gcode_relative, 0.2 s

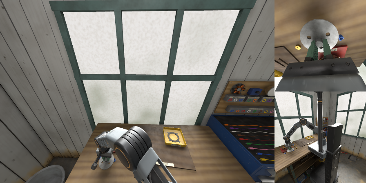R 382 395 71, 0 0 -100, 8 100 0, 19. Base. Camera 31 170 771, 89 3 -46, 4 -100 0

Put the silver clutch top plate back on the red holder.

G91 G1 X47.2 Y2.7 Z20.5 A0.0 B0.0 C0.0 S0.5
